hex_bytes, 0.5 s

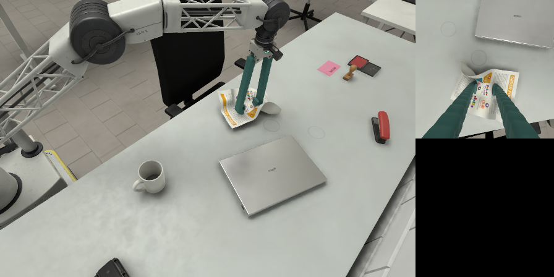R 211 760 774, 0 100 0, -89 0 -45, 63. Camera 1535, 3 79 61, 100 -4 0

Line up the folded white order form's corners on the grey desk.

8077FA6EC800800800A79
